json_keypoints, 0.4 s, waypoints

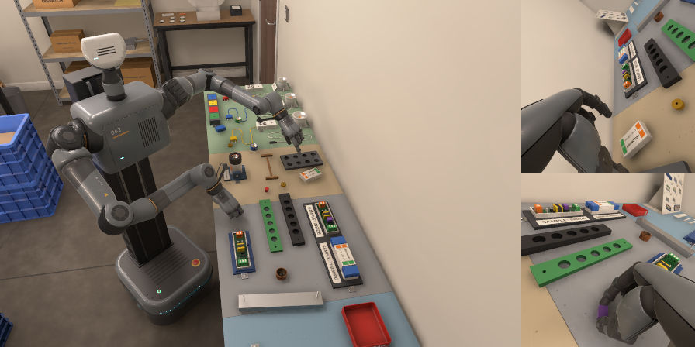R 429 193 22, -3 34 -94, 99 -14 -8, 4, tips 16 32 123, 25 60 125, 6 44 71, -13 40 63. L 419 567 151, 25 25 -94, -94 29 -18, 53, tips 16 1 123, 28 -93 125, 6 -44 75, -13 -40 67. Base. Camera 1154 -430 1050, -52 55 -65, 72 69 0
{"right": {"points": [432.4, 152.0, 134.6, 416.9, 194.3, 22.7, 440.7, 190.9, 20.7], "thumb": [15.6, 31.5, 123.1], "index": [24.7, 60.0, 124.6], "middle": [5.6, 44.3, 70.7], "ring": [-13.2, 40.4, 62.7]}, "left": {"points": [388.9, 537.7, 263.2, 384.8, 577.5, 144.4, 453.1, 556.8, 157.2], "thumb": [16.4, 0.6, 123.3], "index": [27.8, -92.9, 124.7], "middle": [5.6, -43.8, 74.6], "ring": [-13.1, -40.1, 66.7]}, "base": [0.0, 0.0, 0.000]}

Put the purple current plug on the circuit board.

{"right": {"points": [432.1, 151.8, 143.4, 418.6, 193.9, 31.4, 438.3, 191.1, 29.7], "thumb": [18.3, 43.1, 119.9], "index": [23.7, 47.6, 120.2], "middle": [5.6, 44.3, 66.2], "ring": [-13.2, 40.9, 58.3]}, "left": {"points": [396.0, 537.9, 258.7, 391.6, 577.8, 140.1, 459.5, 557.5, 152.5], "thumb": [16.5, 0.5, 123.4], "index": [27.3, -93.1, 124.7], "middle": [5.6, -43.9, 74.4], "ring": [-13.1, -40.2, 66.8]}}
